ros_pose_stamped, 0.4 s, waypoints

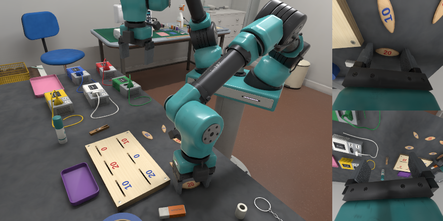R 588 -230 232, 0 0 -100, 0 100 0, 94. L 796 107 12, 0 0 -100, -76 65 0, 67. Camera 1169 236 474, -74 -43 -53, -52 85 4
right_pose: {position: {x: 0.5884, y: -0.2298, z: 0.2324}, orientation: {x: 0.000, y: -1.000, z: 0.000, w: 0.000}}
right_gripper: {position: 0.0940}
left_pose: {position: {x: 0.7960, y: 0.1068, z: 0.0122}, orientation: {x: -0.419, y: 0.908, z: 0.000, w: 0.001}}
left_gripper: {position: 0.0670}

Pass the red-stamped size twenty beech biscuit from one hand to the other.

left_pose: {position: {x: 0.7959, y: 0.1068, z: 0.0111}, orientation: {x: -0.419, y: 0.908, z: -0.001, w: 0.005}}
left_gripper: {position: 0.0270}
